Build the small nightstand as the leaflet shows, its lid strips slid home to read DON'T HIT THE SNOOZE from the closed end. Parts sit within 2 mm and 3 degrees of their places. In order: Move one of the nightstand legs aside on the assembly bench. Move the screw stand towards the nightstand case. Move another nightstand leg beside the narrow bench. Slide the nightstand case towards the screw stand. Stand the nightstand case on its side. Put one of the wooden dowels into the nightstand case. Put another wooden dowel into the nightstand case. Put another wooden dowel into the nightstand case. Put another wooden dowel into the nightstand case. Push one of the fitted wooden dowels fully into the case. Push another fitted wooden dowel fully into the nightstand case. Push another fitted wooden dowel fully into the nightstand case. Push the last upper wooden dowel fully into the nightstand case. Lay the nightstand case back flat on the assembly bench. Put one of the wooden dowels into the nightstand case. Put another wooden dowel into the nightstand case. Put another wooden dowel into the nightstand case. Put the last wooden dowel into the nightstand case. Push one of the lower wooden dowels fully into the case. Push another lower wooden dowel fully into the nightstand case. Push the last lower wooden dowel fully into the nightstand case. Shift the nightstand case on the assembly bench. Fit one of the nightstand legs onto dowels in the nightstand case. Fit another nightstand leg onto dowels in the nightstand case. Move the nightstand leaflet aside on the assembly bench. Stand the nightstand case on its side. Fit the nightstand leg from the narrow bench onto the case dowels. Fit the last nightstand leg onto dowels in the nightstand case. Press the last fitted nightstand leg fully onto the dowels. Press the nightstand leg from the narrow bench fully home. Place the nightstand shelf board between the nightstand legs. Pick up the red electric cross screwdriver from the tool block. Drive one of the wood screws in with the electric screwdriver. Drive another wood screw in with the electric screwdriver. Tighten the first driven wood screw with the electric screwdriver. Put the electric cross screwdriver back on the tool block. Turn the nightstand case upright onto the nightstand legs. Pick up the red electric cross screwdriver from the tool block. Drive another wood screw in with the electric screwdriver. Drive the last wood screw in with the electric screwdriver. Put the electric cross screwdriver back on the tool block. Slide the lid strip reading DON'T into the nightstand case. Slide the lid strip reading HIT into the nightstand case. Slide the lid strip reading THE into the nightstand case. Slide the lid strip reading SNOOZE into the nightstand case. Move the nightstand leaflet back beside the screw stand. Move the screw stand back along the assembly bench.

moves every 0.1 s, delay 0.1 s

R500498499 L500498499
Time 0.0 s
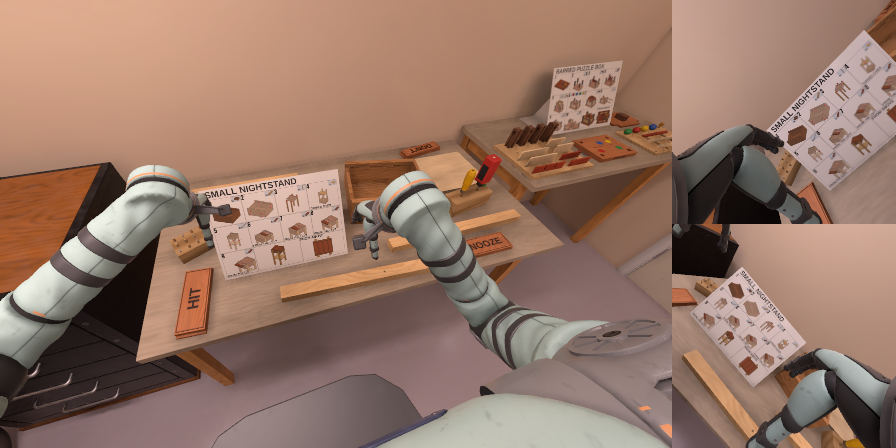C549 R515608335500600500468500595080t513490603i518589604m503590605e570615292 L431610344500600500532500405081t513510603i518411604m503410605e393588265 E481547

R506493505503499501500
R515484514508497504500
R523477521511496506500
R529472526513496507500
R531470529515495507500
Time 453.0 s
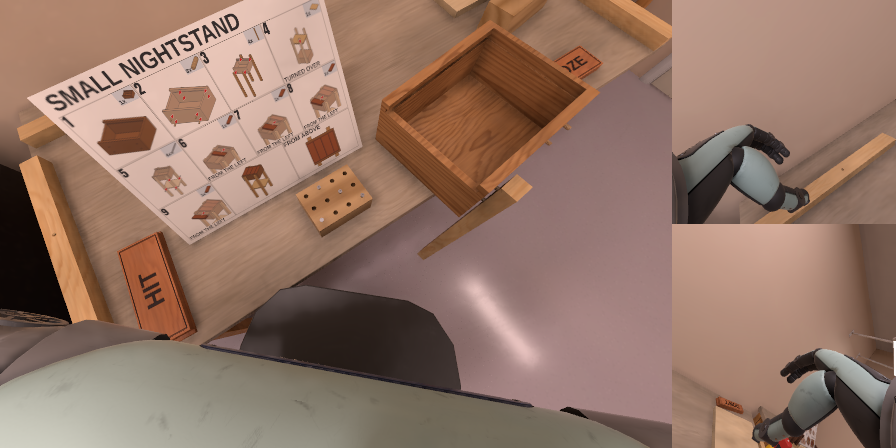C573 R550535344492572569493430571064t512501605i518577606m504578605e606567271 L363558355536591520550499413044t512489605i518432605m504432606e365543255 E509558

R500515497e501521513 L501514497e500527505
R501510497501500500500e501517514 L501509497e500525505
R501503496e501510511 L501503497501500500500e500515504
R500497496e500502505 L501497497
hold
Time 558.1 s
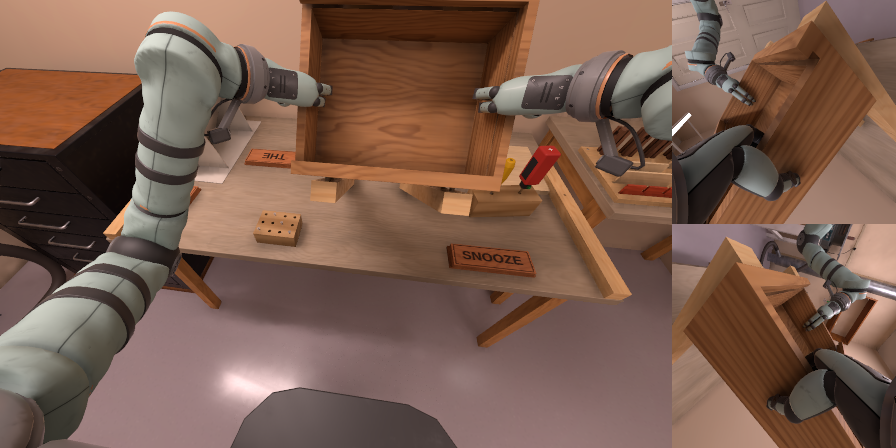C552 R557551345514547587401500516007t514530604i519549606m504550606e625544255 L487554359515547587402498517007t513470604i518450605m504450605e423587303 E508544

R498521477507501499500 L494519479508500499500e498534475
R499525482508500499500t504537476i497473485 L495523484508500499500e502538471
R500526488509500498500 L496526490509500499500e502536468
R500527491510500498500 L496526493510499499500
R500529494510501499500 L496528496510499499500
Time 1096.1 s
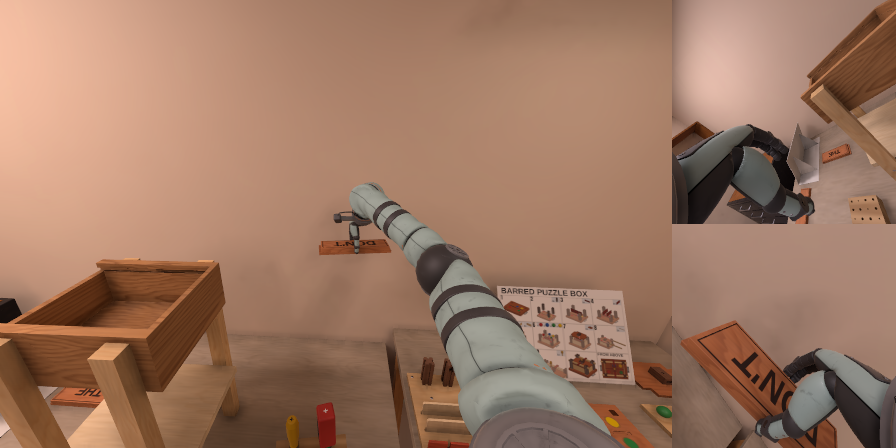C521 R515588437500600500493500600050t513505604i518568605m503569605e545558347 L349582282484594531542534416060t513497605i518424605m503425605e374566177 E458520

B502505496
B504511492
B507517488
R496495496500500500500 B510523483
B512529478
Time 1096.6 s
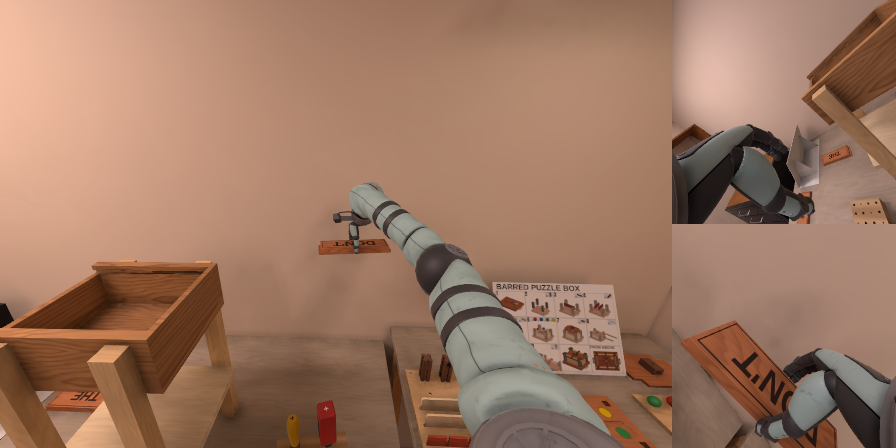C521 R514588437500600500493500600050t513505604i518568605m503569605e544558347 L348581282484594531542535416060t513497605i518424605m503425605e374566177 E458520

B514535474
B517540471
B519544468
B521548464
B523552461
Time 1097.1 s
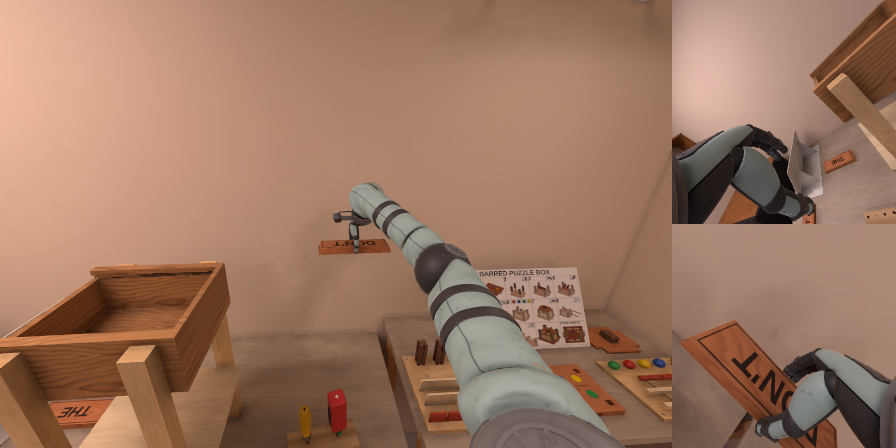C521 R514588437500600500493500600050t513505604i518568605m503569605e545558349 L348582282484594531542535416060t513497605i518424605m503425605e377566177 E458520

B525556458
B526559456
B527561454
B528563453
B529565452
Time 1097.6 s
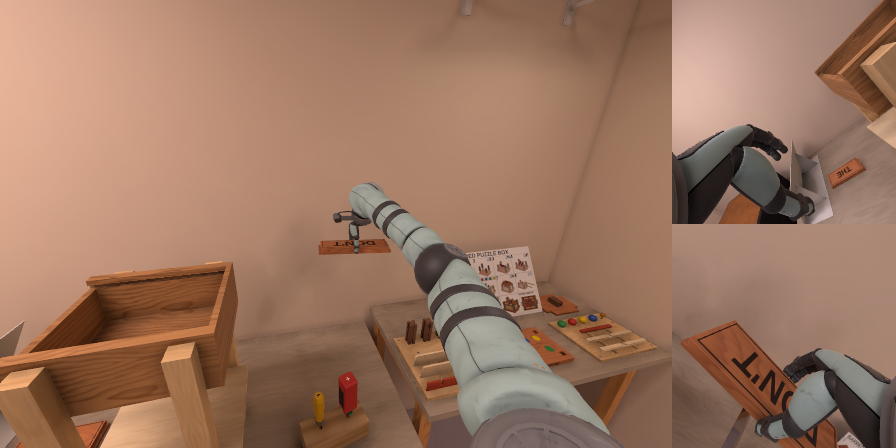C521 R515588437500600500493500600050t513505604i518568605m503569605e546558349 L349582283484594531542535416060t513497605i518424605m503425605e378566177 E458520

R500498499 B530566451
B530565451
B530565451
B529564452
B528563453
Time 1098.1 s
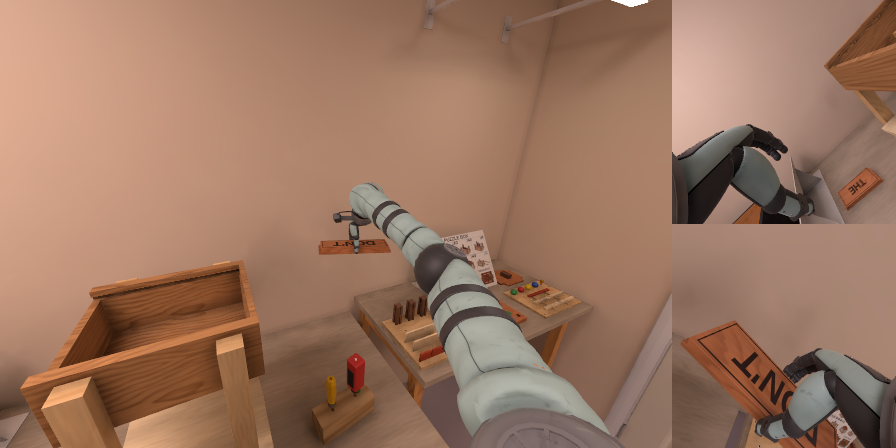C521 R515588437500600500493500600050t513505604i518568605m503569605e546558350 L349582283484594531542534416060t513497605i518424605m503425605e379566177 E458520

B527561454
B526559456
B525556458
B523552461
B521548464
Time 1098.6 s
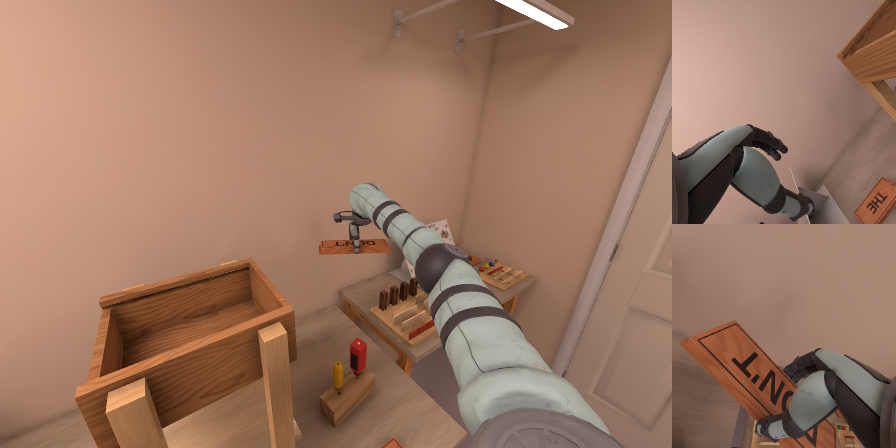C521 R515587437500600500493500600050t513505604i518568605m503569605e547558349 L349582283484594531542535416060t513497605i518424605m503425605e378566178 E458520

B519544468
B517539471
B514534474
B512529478
B510523483
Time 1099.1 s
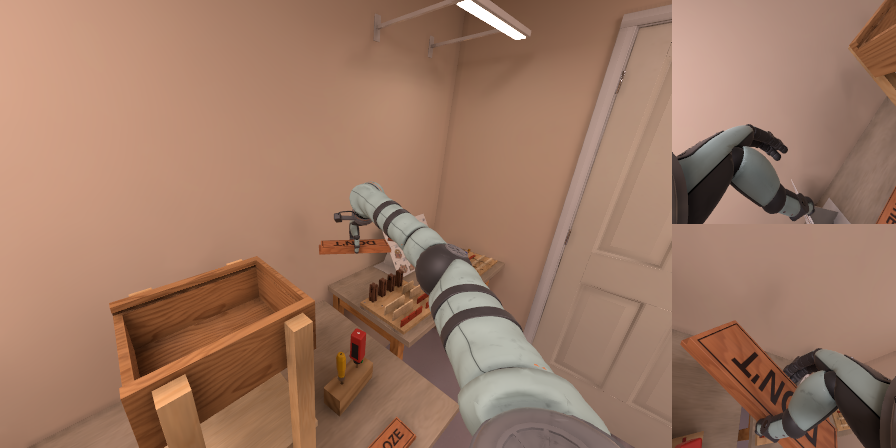C521 R515587437500600500493500600050t513505604i518568605m503569605e546558347 L349582282484594531542534416060t513497605i518424605m503425605e375566178 E458520

B507517488
B504511492
hold
hold
hold
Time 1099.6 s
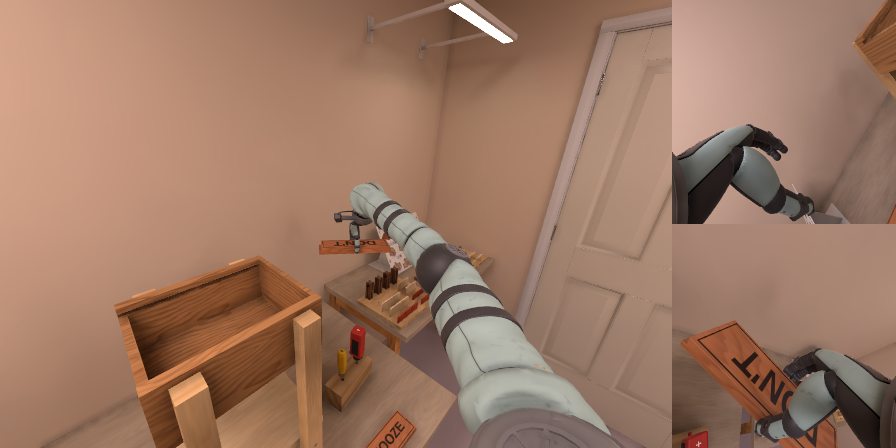C521 R515587437500600500493500600050t513505604i518568605m503569605e547558347 L349582282484594531542534416060t513497605i518424605m503425605e375566178 E458520

hold
hold
hold
hold
hold
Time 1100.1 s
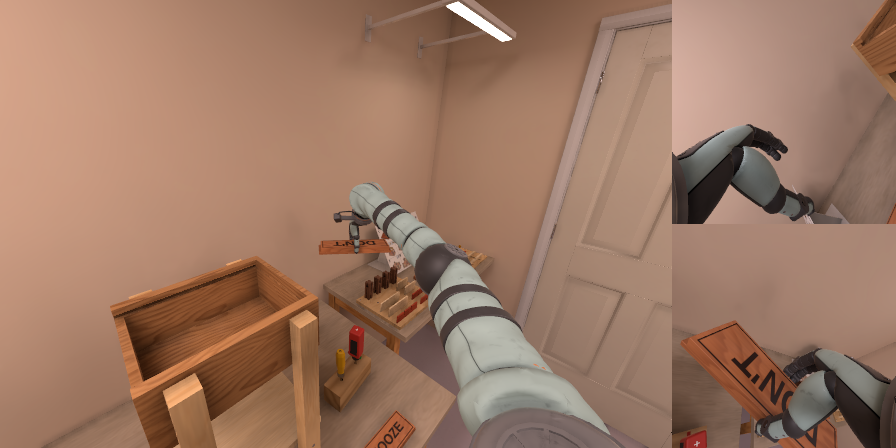C521 R515588437500600499493501600050t513505604i518568605m503569605e545558347 L349582282484594531542534416060t513497605i518424605m503425605e374566178 E458520

hold
hold
hold
E513505
E540514
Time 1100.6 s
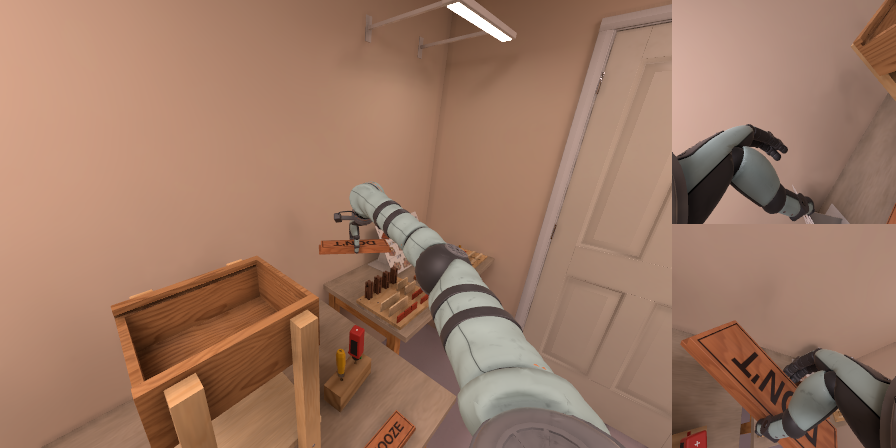C521 R515588437500600500493500600050t513505604i518568605m503569605e545558347 L349581283484594531542535416060t513497605i518424605m503425605e374566178 E458520

E575525
E604535
E621540
E621541
E605535
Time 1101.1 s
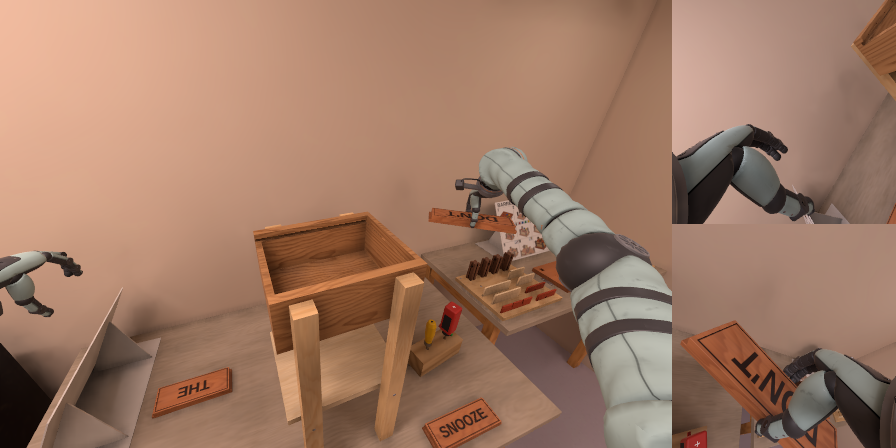C530 R608584408500600499538500592050t513505604i518568605m503569605e594554313 L390578344500594535500535406060t513497605i518424605m503425605e365562239 E485529

E574525
hold
hold
hold
hold
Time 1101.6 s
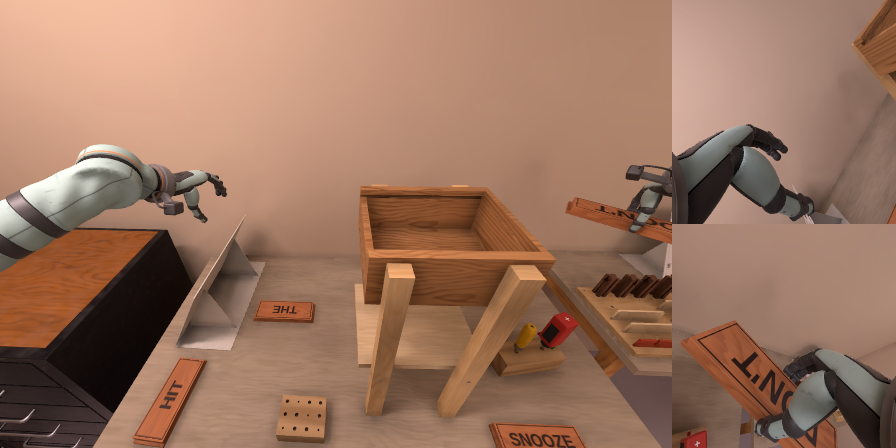C536 R659582364500600500566500576050t513505604i518568605m503569605e616552279 L432575373511594533470535411060t513497605i518424605m503425605e376560281 E503535

hold
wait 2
R485491498500494500500
R471483498500488500500
R463479497500485500500
R458478498500483500500
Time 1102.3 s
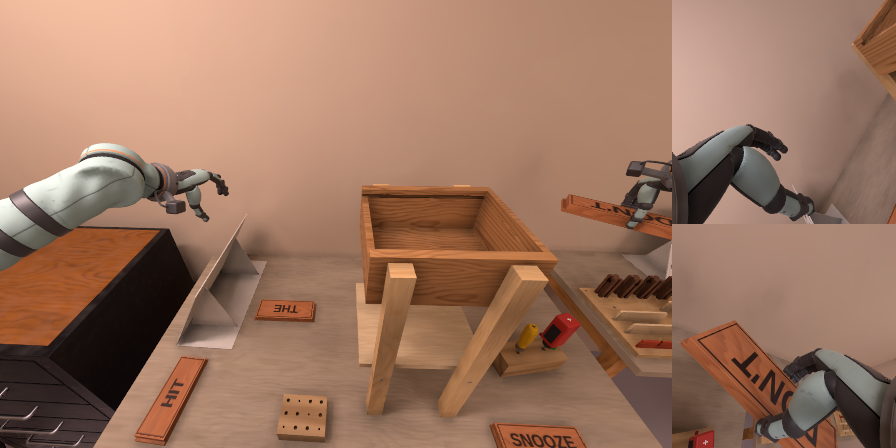C536 R651577364500600500557500582050t513505604i518568605m503569605e619552276 L433575373511594533470534411060t513497605i518424605m503425605e376560281 E504535

R456478498500482500500
R456478498500481501500
R456480499500481501500
R456482499500482501500
R456483499500482501500
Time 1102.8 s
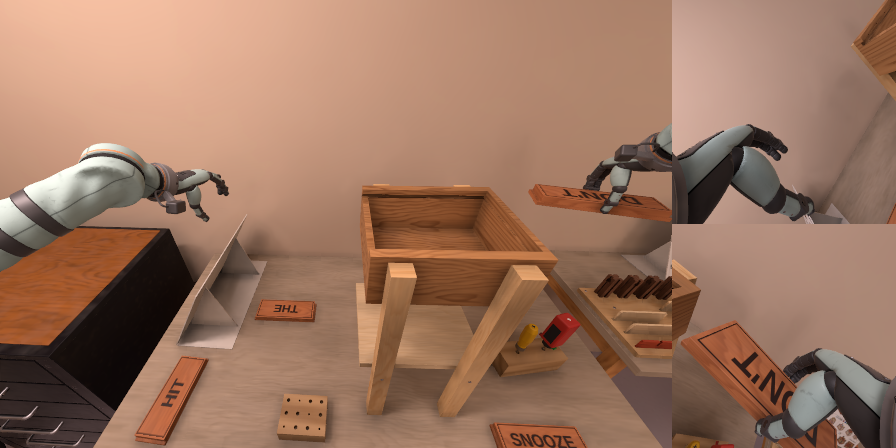C536 R626567364501600500523500597050t513505604i518568605m503569605e621550273 L433575373511594533470534411060t513497605i518424605m503425605e376560281 E504535

R456483498500481501500
R455485498500481500500
R455486498500481500500
R456487499500481501500
R456488499500481501500
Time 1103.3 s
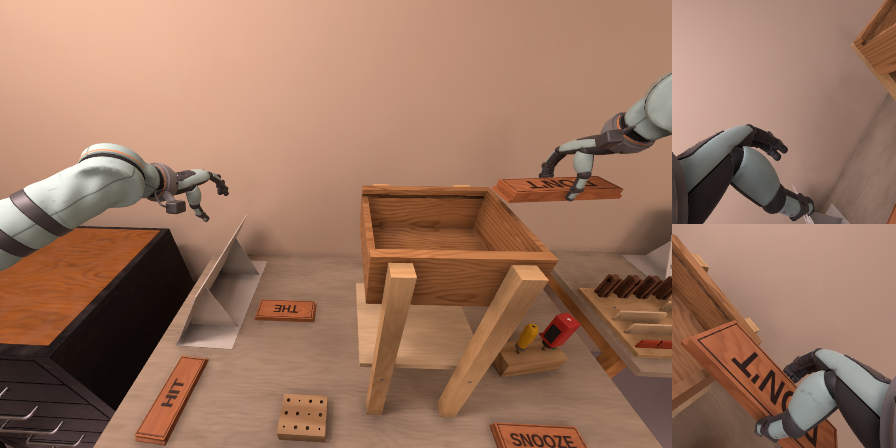C536 R604560364501600500491500600050t513505604i518568605m503569605e619549276 L433575373511594533470535411060t513497605i518424605m503425605e376560281 E504535

R457490498500482501500
R457491498500482500500
R457492498500482500500
R457493498500482501500
R457494499500482501500
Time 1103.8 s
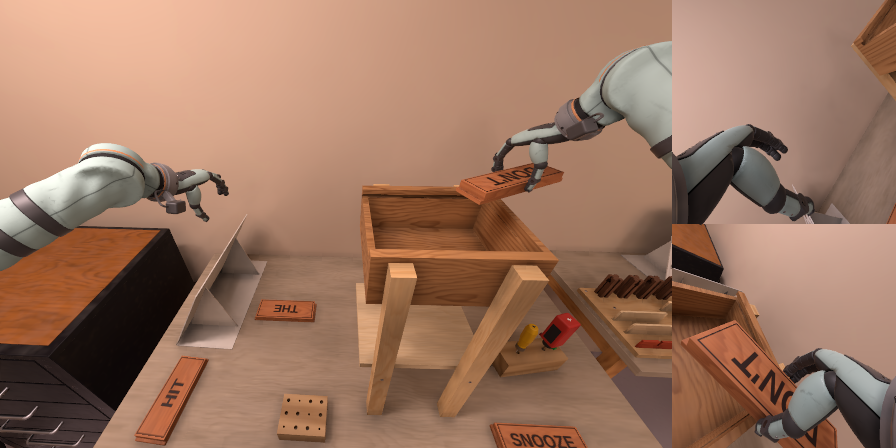C536 R581556364501600500458500591050t513505604i518568605m503569605e613549283 L433575373511594533470534411060t513497605i518424605m503425605e376560281 E504535

R457496499500482500500
R457497498500482500500
R458498498500482501500
R458499498500482501500
R457500498500482500500
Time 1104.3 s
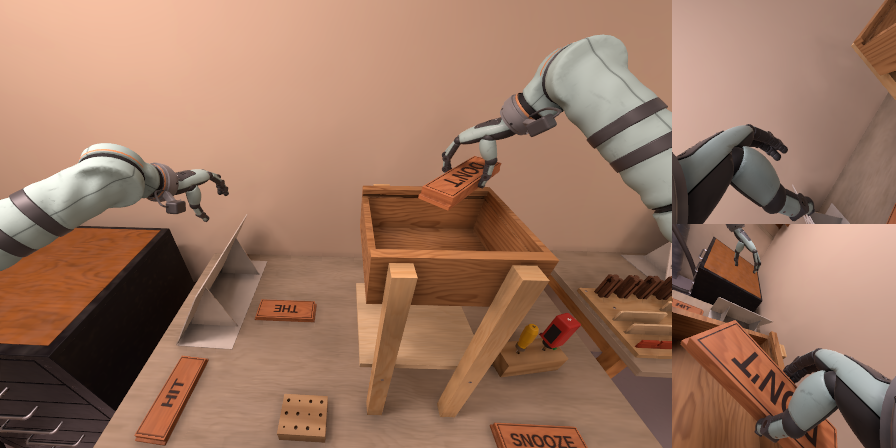C536 R557556364500600500429500571050t513505604i518568605m503569605e603549292 L433575373511594533470534411060t513497605i518424605m503425605e376560281 E504535

R457501498500482500500
R458503498500482500500
R458504498500482501500
R458505498500482501500
R458506498500482500500
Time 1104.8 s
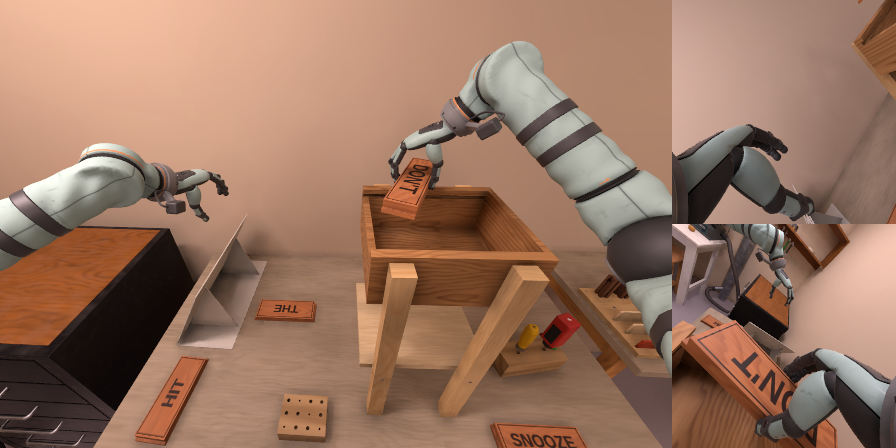C536 R533558364500600499409501542050t513505604i518568605m503569605e589549301 L433575373511594533470535411060t513497605i518424605m503425605e376560281 E504535

R459507498501482500500
R458508498501482500500
R458509498500482500500
R459510498500482501500
R462511498501483501500
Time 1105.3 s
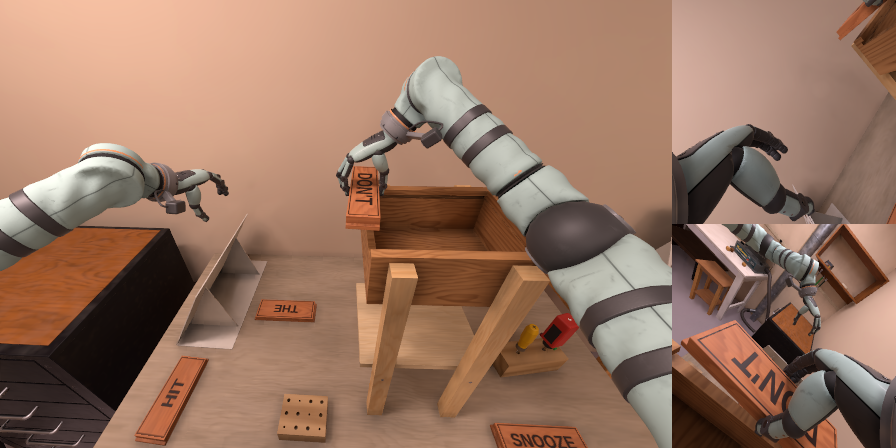C536 R510563364501600499400501508050t513505604i518568605m503569605e568549307 L433575373511594533470535411060t513497605i518424605m503425605e376560281 E504535

R479513497501487500500
R497515497500492500500
R510512497
R514508497
R510503498
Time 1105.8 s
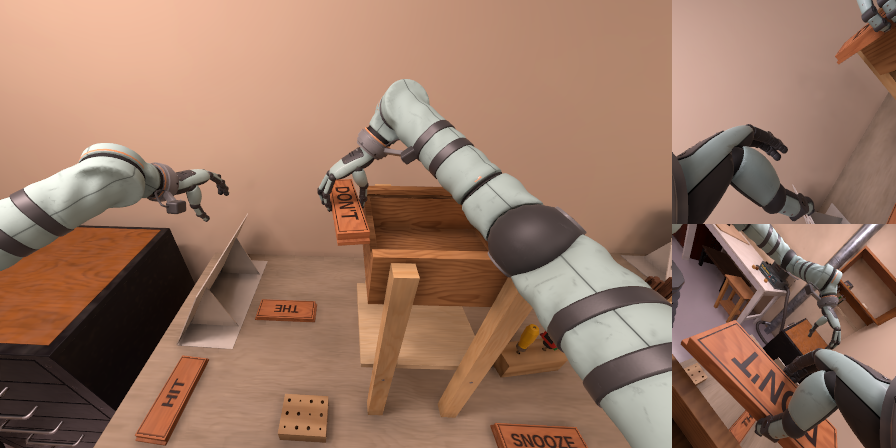C536 R504572364500600500400500491050t513505604i518568605m503569605e558551308 L433575373511594533470535411060t513497605i518424605m503425605e377560281 E504535

hold
hold
hold
hold
hold
